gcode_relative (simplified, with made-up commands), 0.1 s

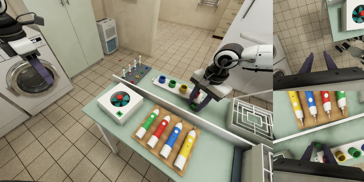R 465 -247 878, 0 0 -100, 83 56 0, 41. L 475 400 1004, 0 0 -100, -59 -81 0, 45. Base. Camera 148 5 1322, 66 4 -75, 7 -100 0

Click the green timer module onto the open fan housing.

T1 G91 G1 X0.0 Y-0.2 Z-3.7
